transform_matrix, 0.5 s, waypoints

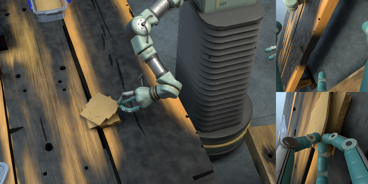R 394 -630 68, -34 -81 -48, 19 44 -88, 1, tips 0 -12 146, 6 4 146, -5 4 146. L 496 18 215, -13 -86 -49, -82 37 -44, 142, tips 0 82 147, 71 -41 147, -71 -41 147. Camera 1746 -970 1482, -69 21 -69, 30 95 -1
right matrix: -0.920 0.188 -0.344 0.394 0.392 0.443 -0.807 -0.630 0.000 -0.877 -0.481 0.068; gripper: 0.001; thumb: 0.000 -0.012 0.146; index: 0.006 0.004 0.146; middle: -0.005 0.004 0.146
left matrix: -0.557 -0.820 -0.133 0.496 -0.343 0.373 -0.862 0.018 0.756 -0.435 -0.489 0.215; gripper: 0.142; thumb: 0.000 0.082 0.147; index: 0.071 -0.041 0.147; middle: -0.071 -0.041 0.147

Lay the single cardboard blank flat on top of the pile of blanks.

right matrix: -0.920 0.180 -0.349 0.397 0.393 0.418 -0.819 -0.623 -0.001 -0.890 -0.456 0.037; gripper: 0.000; thumb: 0.000 -0.003 0.142; index: -0.004 -0.002 0.140; middle: 0.004 -0.002 0.140
left matrix: -0.558 -0.819 -0.132 0.496 -0.342 0.372 -0.863 0.019 0.756 -0.436 -0.488 0.215
